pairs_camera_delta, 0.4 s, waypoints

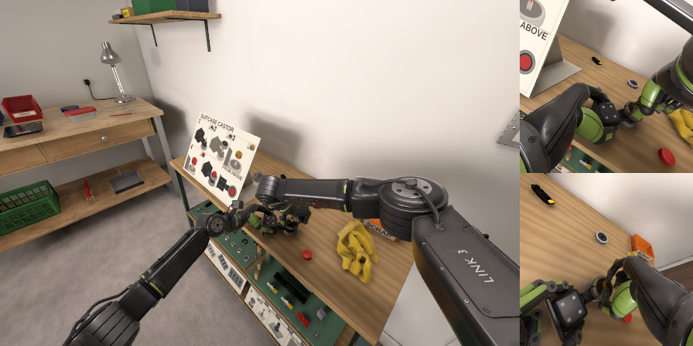R 109 169 691, 0 83 56, 87 -27 41, 5, tips 17 33 106, 20 63 107, 6 43 70, -10 40 62, -21 39 56. L 39 175 706, 82 50 27, -8 58 -81, 45, tips 16 -18 124, 23 -78 125, 6 -77 125, -10 -43 56, -22 -41 51. Base. Camera 574, 0 -83 -56

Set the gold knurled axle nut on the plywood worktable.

R: position x=+2 y=-1 z=+2 rotation rx=+0.2 ry=-43.0 rz=-29.2 grip=-5 thumb thumb_x=+2 thumb_y=+12 thumb_z=-6 index index_x=+0 index_y=-13 index_z=-6 middle middle_x=+0 middle_y=+0 middle_z=-5 ring ring_x=+0 ring_y=+0 ring_z=-4 little little_x=+0 little_y=+1 little_z=-3 | L: position x=+0 y=+10 z=+4 rotation rx=-0.6 ry=-0.4 rz=+0.8 grip=-15 thumb thumb_x=+3 thumb_y=-53 thumb_z=-25 index index_x=-3 index_y=+30 index_z=-9 middle middle_x=-1 middle_y=+28 middle_z=-11 ring ring_x=+0 ring_y=+0 ring_z=+0 little little_x=+0 little_y=+0 little_z=+0 | base forward=+0 left=+0 turn_left=+0.0
